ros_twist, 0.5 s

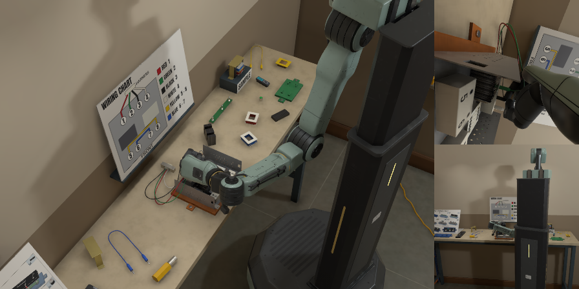R 299 398 77, 61 -68 -40, 76 65 7, 0, tips 16 48 128, 25 64 131, 8 53 82, -14 50 73. Base. Camera -658 1197 1472, 50 -47 -73, -68 -74 0

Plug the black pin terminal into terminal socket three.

twist: {linear: {x: -0.003, y: 0.003, z: 0.022}, angular: {x: 0.03, y: 0.00, z: 0.00}}
gripper: {position: 0.004}
thumb: {thumb_x: -0.001, thumb_y: -0.029, thumb_z: 0.004}
index: {index_x: -0.005, index_y: 0.033, index_z: 0.004}
middle: {middle_x: -0.002, middle_y: -0.001, middle_z: 0.015}
ring: {ring_x: 0.000, ring_y: -0.003, ring_z: 0.014}
cmd_vel: {linear: {x: 0.000, y: 0.000}, angular: {z: 0.000}}
